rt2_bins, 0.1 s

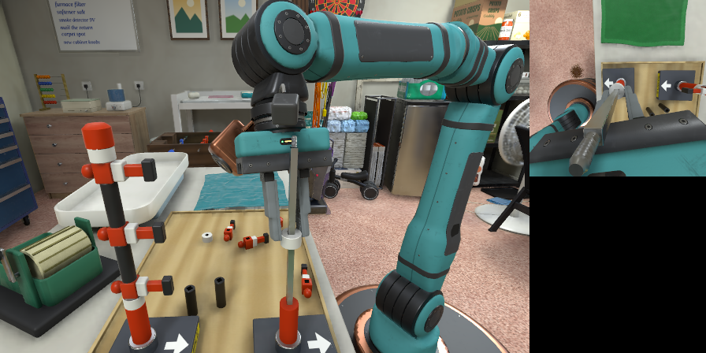R 481 218 233, -2 32 -95, 100 5 0, 25. Camera 572 512 417, -19 -92 -35, -98 20 -1

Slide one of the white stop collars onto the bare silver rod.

0 128 128 116 128 128 128 214
